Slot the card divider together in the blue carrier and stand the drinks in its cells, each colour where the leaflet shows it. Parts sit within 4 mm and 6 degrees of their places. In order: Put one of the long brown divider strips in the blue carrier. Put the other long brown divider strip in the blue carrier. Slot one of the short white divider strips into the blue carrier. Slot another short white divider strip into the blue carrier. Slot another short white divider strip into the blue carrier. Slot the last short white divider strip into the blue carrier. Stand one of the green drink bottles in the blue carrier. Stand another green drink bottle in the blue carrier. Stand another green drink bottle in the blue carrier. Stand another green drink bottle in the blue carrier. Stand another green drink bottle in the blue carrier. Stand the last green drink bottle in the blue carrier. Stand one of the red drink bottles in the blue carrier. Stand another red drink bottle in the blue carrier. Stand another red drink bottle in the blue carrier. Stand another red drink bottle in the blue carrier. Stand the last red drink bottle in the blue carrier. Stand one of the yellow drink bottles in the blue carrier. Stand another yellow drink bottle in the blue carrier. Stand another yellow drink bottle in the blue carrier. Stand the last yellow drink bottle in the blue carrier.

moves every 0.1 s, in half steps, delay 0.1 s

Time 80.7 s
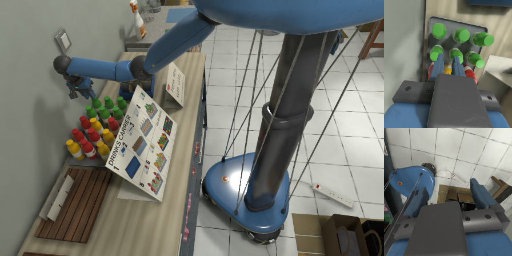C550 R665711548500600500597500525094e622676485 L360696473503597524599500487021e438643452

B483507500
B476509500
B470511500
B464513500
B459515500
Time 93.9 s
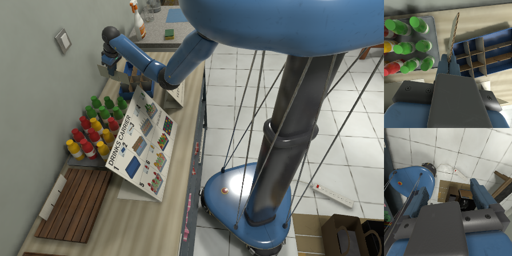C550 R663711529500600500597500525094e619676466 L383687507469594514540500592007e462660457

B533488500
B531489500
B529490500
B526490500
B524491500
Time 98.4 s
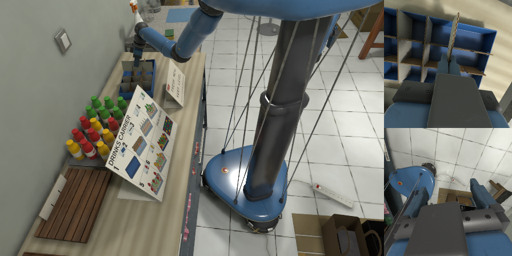C550 R666711565500600500597500525094e623676502 L399716559464593499498501600007e474660501

L496522499500500483500
L496518499499500484500
L497510500
L500504500
hold
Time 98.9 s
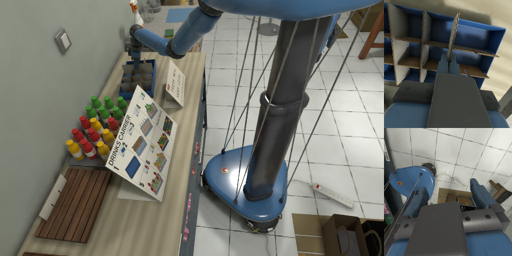C550 R666711565500600500597500525094e623676502 L398720559475597499498501600007e469656503

hold
L497512500500500497500
L497526500500500494500
L497538500
L499546499
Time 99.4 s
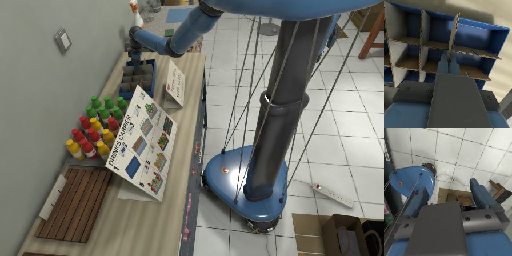C550 R667711565500600500597500525094e623676502 L397723559477597499498501600007e467655504

L500540500
L500526500500500500510
hold
hold
hold
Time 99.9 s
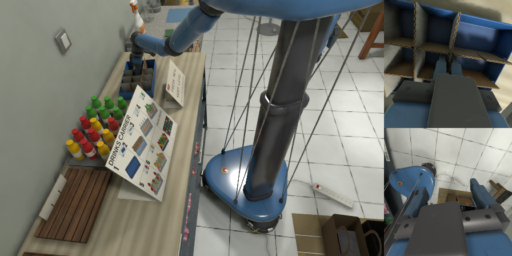C550 R667711565500600500597500525094e623676502 L398730559477597499498501600017e466654505

hold
L500500500
hold
hold
hold
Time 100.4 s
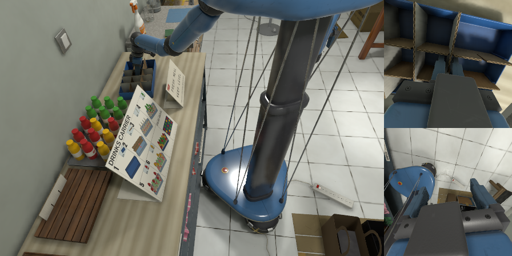C550 R666711565500600500597500525094e623676502 L397730559477597499498501600017e466653505

L500476500
L497450497500500500504
L492430486500506500500
L483422474500516500500
L478430466500526500500
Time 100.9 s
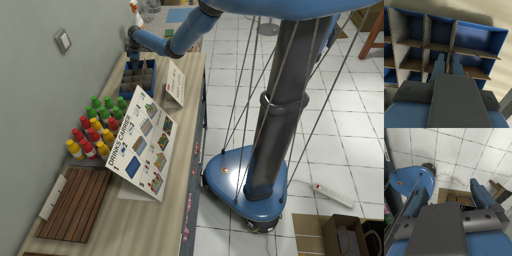C550 R666711565500600500597500525094e623676502 L396718557477597500502500600021e467656503

L475446463500532500500
L474458461500536503500
L475462463500538503500
L475464463500536500500
L475466463500536500500
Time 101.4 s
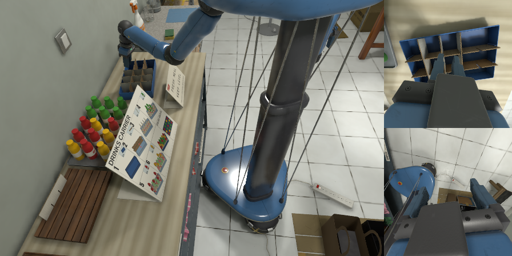C550 R666711565500600500597500525094e623676502 L389705547477597508533500594021e466659496

L474466461501536501500
L475468460501538501500
L474472459501538501500
L472472460501536501500
L472472460501536501500
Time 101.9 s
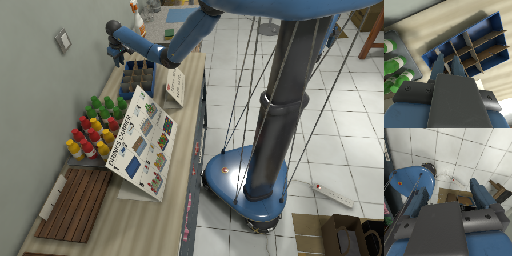C550 R666711565500600500597500525094e623676502 L382696536480597517564500577021e462659489

L472474457500536503500
L471478456500536503500
L472480454501536501500
L471482453503538500500
L468486450501536499500
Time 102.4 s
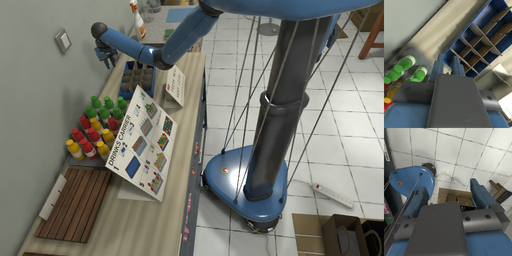C550 R666711565500600500597500525094e623676502 L374690524486596524586500550021e455656484

L464492443500530500500
L461496437501526501500
L470502449501516501500
L481506466
L490504484
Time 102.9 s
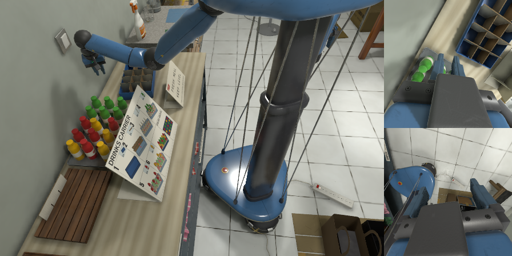C550 R666711565500600500597500525094e623676502 L366689510492596528596500529021e447651477

L496500496
hold
hold
hold
hold
B498501500
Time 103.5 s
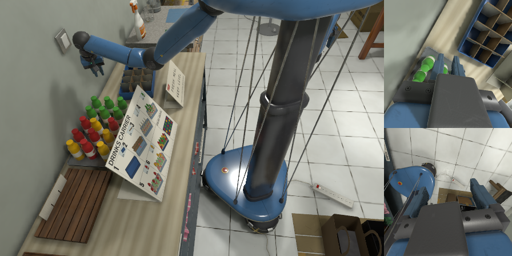C550 R666711565500600500597500525094e623676502 L365689509491596527596500529021e446650476

B494502500
B488505500
B481507500
B475510500
B469512500
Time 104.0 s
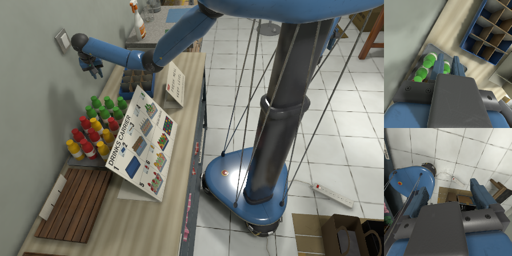C550 R666712559500600500597500525094e622676497 L364689503491596527596500529021e445650471

B464514500
B459515500
B455517500
B451519500
B448520499
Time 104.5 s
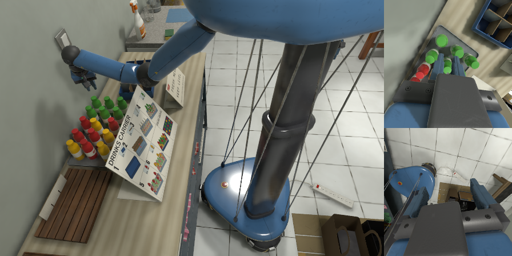C550 R663711535500600500597500525094e620676475 L361689479491596527596500529021e443650449

B445521499
B442522500
B441523501
B441523500
B441523499
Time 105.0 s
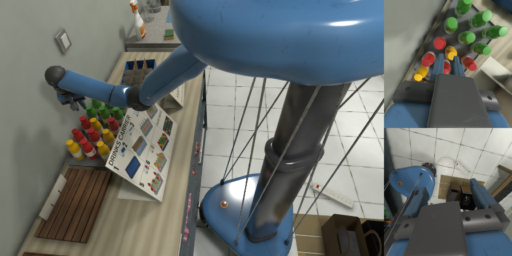C550 R659711501500600500597500525094e616676442 L357689445491596527596500529021e439650416

B441522500
B443522500
B445521500
B448520500
B451519500
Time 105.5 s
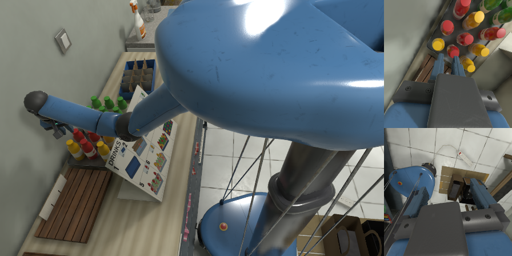C550 R655711467500600500597500525094e612676408 L354689412491596527596500529021e435650382

B455517500
B460515500
B465514500
B470512500
B475509500
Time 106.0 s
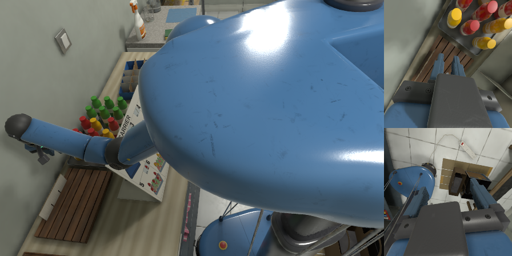C550 R653711443500600500597500525094e609676383 L351689387491596528596500529021e432650357

B482507500
B488505499
B494502500
hold
hold
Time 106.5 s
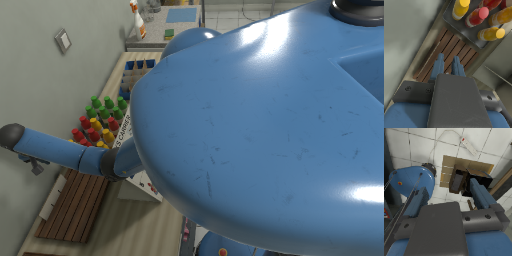C550 R652711435500600500597500525094e608676373 L350689379491596528596500529021e431650347

hold
hold
hold
L495492489500502500500
L488486481500508500500
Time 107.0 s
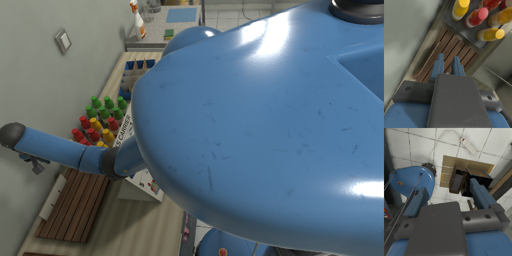C550 R652711436500600500597500525094e608676373 L350689380492596527596500529021e431650347

L482478473501520501500
L478472466503530500500
L477470461501534499500
L477468461501534501500
L477468461501534501500
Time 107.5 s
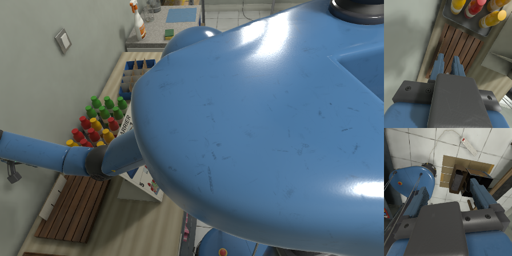C550 R652711436500600500597500525094e608676373 L344682371498595530600500506021e424643343

L477470461501532499500
L481474469501520499500
L486480477500508500500
L492490489
hold
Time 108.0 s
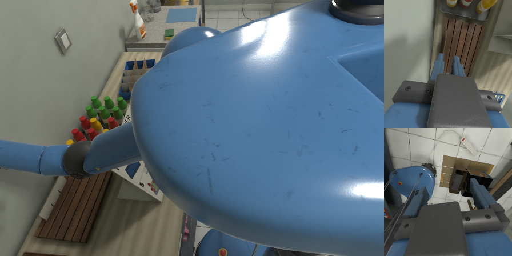C550 R652711436500600500597500525094e608676373 L339676363504595531599500486021e416631339

hold
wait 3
L501500501
hold
hold
hold
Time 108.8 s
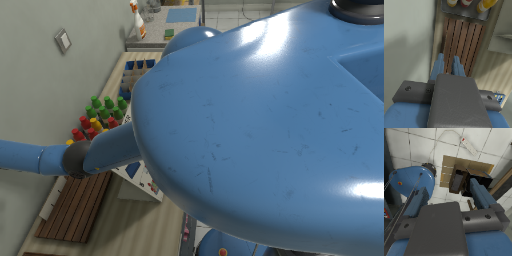C550 R652711436500600500597500525094e608676373 L339676363504595530599500486021e416631339

R500502500 L500502500
R500512500e500512500 L500512500e500512500
R500524500e500526500 L500524500e500528500
R500536500e500538500 L500534500e500540500
R500544500e500542500 L500544500e500544500
R500552500e497544497 L500554500e503546500
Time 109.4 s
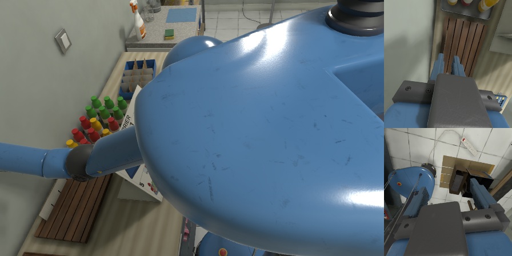C550 R652716436500600500597500525094e608681373 L339681363504595530599500486021e416636339

R500552500e499542499 L500552500e503544500
R500544500e499540499 L500544500e500542500
R500536500e500540500 L500536500e500540500
R501536499e500540500 L501536499e500542500
R500540500e500540500 L500538500e500542500
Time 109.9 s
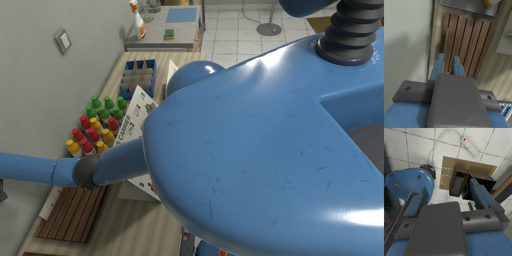C550 R652729436500600500597500525094e608693373 L339694363504595530599500486021e416648339

R500540500e500540500 L500540500e500542500
R500542500e500542500 L500542500e500542500
R500540500e500542500 L500540500e500542500
R500542500e500542500 L500540500e500542500
R500540500e500542500 L500540500e500542500
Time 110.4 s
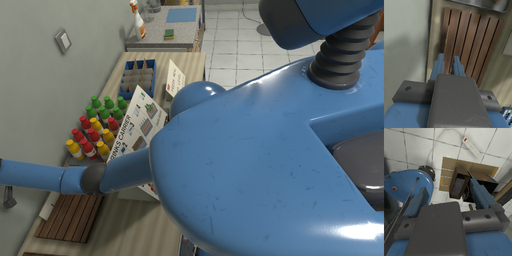C550 R652741436500600500597500525094e608704373 L339706363504595530599500486021e416659339

R501540499e500542500 L500540500e500542500
R500534500e501542501 L500534500e500542500
R500524500e503536503 L500524500e500536500
R500512500e501520501 L500512500e500520500
hold
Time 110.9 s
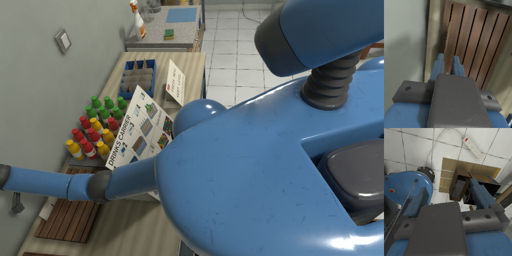C550 R652751436500600500597500525094e608715373 L339715363504595530599500486021e416671339

hold
hold
hold
L494518500
L490536501
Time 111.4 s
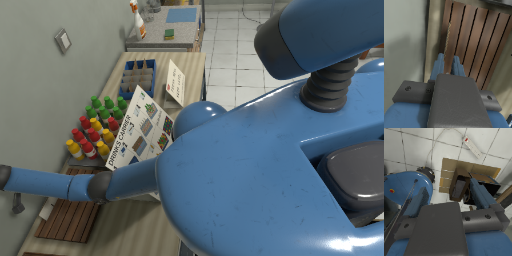C550 R652751436500600500597500525094e608716373 L339716363504595530599500486021e416671339

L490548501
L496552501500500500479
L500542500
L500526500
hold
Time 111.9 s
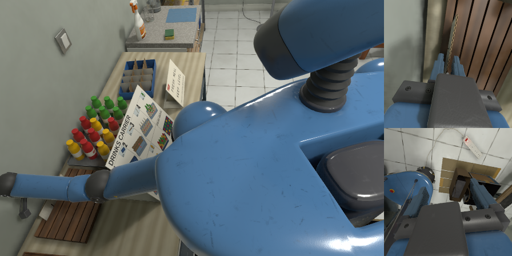C550 R652751436500600500597500525094e608716373 L338728363505595530599499486020e414669339

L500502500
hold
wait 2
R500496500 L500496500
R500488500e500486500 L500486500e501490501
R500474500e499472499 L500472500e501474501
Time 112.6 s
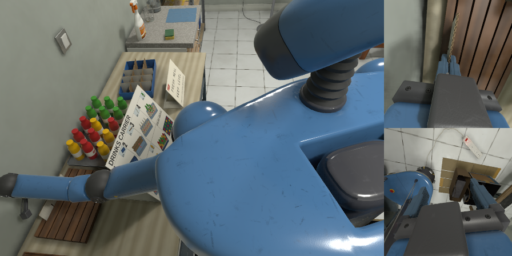C550 R652751436500600500597500525094e608716373 L337729364505595530599500486006e414669339

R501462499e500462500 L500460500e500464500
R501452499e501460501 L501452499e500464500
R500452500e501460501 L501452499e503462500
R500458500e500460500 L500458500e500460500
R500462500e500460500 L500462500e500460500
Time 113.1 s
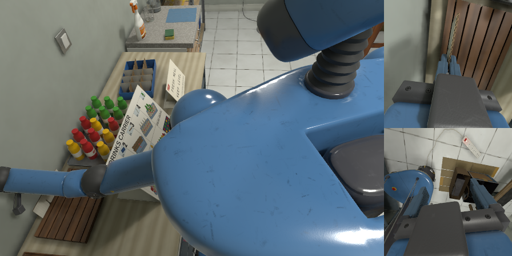C550 R652740436500600500597500525094e608707373 L338718363504595530599500486008e415660339

R500460500e500460500 L500462500e500462500
R500460500e500460500 L500460500e500462500
R500462500e500460500 L500460500e500462500
R500464500e500460500 L500462500e500462500
R500462500e500460500 L500462500e500462500
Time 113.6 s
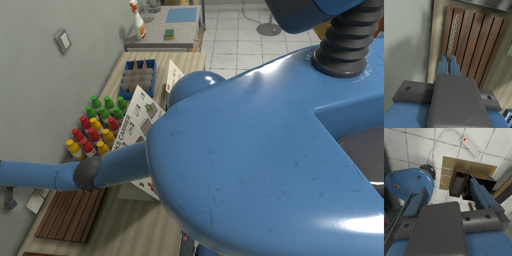C550 R652729436500600500597500525094e609696373 L337707364504595530599500486006e415649339

R500462500e500460500 L500462500e500462500
R500462500e500460500 L500462500e500462500
R500466500e499460499 L501466499e500462500
R500476500e497462497 L501474499e500462500
R501488499e497478497 L500488500e500478500
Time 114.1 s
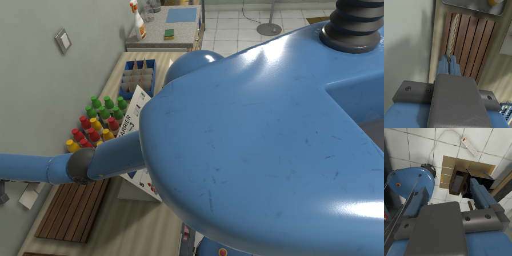C550 R652719436500600500597500525094e608685373 L337697364504595530599500486006e415638339

hold
hold
hold
hold
L505496511
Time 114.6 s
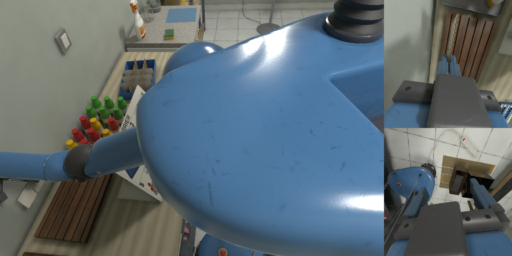C550 R652717436500600500597500525094e608682373 L337695364504595530599500486006e415635339

L511490528
L520484555
L529476578
L535472591500498500500
L537470590500494500500
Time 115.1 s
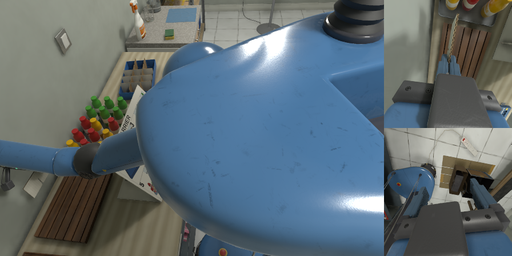C550 R652717435500600500597500525094e608682373 L342692375504595530599500486006e418640345

L531474573503482500500
L525480554503470500500
L518484541503464500500
L514488534503464500500
L514490531503464500500
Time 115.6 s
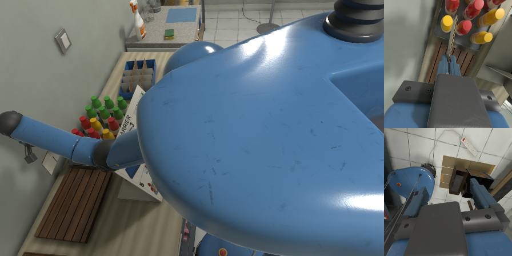C550 R652717436500600500597500525094e608682373 L349686393497595531600501507006e426648353

L515490530503464500500
L517490531504464501500
L518492530504464501500
L518492530503464500500
L518494530503464500500
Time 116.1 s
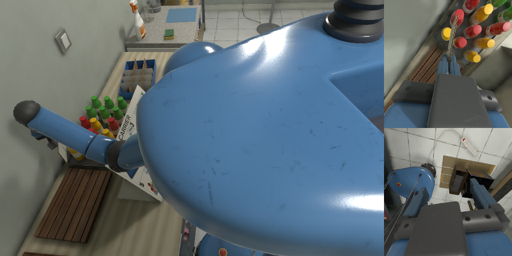C550 R652717436500600500597500525094e608682373 L354683402485594532591501541006e433655357

L518494530501464501500
L519496529501462501500
L519496529503462503500
L522498529503464503500
L522500529501464501500
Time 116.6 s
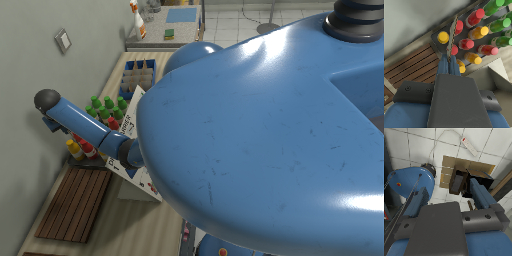C550 R652717436500600500597500525094e608682373 L359682410474593526571500570006e440659361

L522502529501464501500
L525504531501466501500
L528506534501468501500
L525508531501478501500
L521508524500490500500
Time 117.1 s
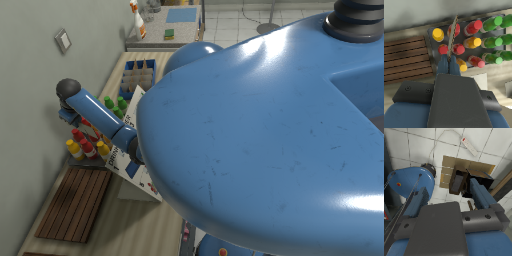C550 R652717436500600500597500525094e608682373 L365683419465592517544500590006e446662367

L513504513
L503502503500500500500
L500500500
hold
B501500500
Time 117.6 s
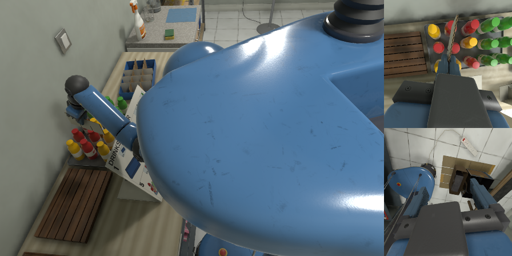C550 R652717436500600500597500525094e608682373 L368684422464592516540500592006e448662369

B502499500
B504498500
B507497500
B510496500
B513495500
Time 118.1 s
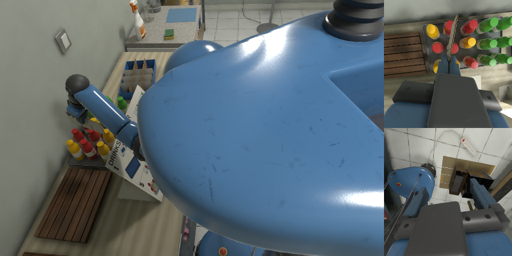C550 R652717437500600500597500525094e608682375 L369684424464592516540500591006e448662371

B515494500
B518493500
B520492500
B523491500
B525490500
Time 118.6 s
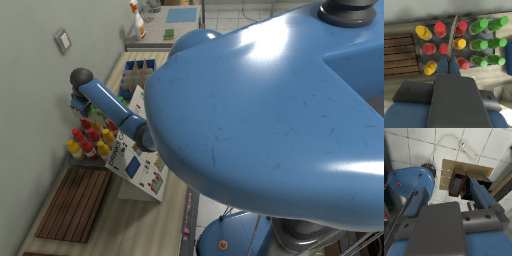C550 R653717447500600500597500525094e610682384 L370684433464592516540500591006e449662380

B527489500
B529489500
B531488500
B533487500
L500500500 B535486500
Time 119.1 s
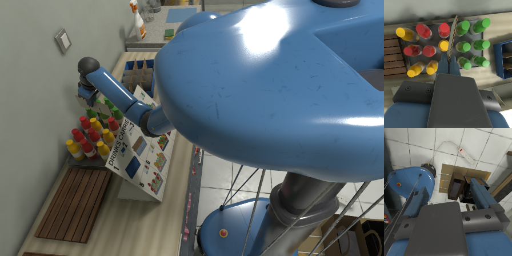C550 R655717463500600500597500525094e612682401 L372684450464592516540500591006e451662396

B536486500
B537485500
B538485500
B539485500
B539484500
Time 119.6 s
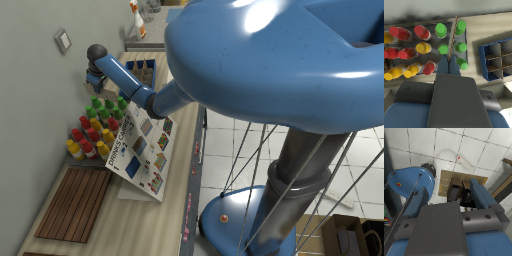C550 R658717485500600500597500525094e614682422 L375684471464592516540500591006e454662418

B539484500
B539484500
R500500500 B540484499
B540484499
B539485500
